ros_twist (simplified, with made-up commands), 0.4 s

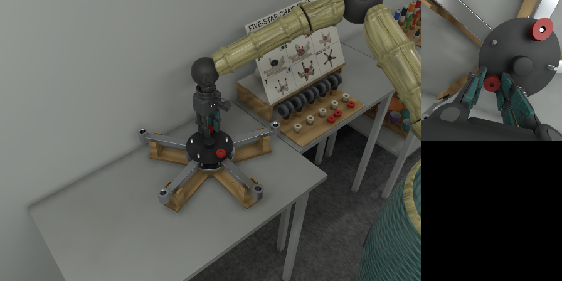R 790 -146 110, -1 0 -100, 22 98 0, 32. Camera 192 629 1033, 43 -56 -71, -82 -57 -4

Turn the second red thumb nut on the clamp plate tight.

twist: {linear: {x: 0.001, y: 0.000, z: -0.001}, angular: {x: 0.00, y: 0.00, z: -0.05}}
gripper: {position: 0.017}
